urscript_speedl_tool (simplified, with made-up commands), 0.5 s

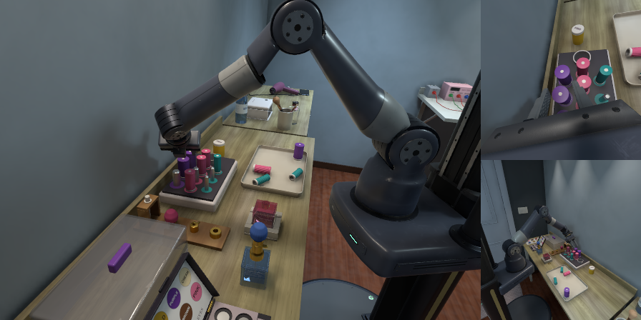R -157 405 789, -3 70 71, 100 0 4, 45. Base. Camera 1344, 2 48 88, 100 -4 0

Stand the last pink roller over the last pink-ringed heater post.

speedl(in_tool([0.046, 0.144, 0.018, 0.41, -0.27, -0.44]), a=5)
rq_move(157)
set_base([0.000, 0.000, 0.000])
